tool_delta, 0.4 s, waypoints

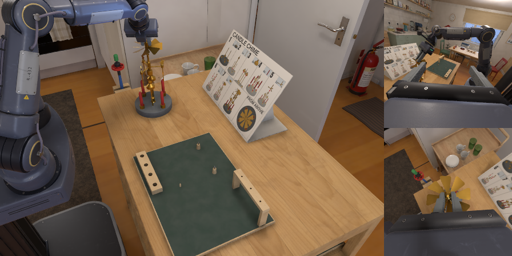R -180 514 1071, 1 82 58, 100 0 -2, 15. L -492 368 1121, 72 9 -69, -68 -12 -72, 110. Base. Camera 827, -1 66 75, 100 1 0

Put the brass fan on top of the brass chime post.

R493497518500500500497 L500500501500500500500 B500500500
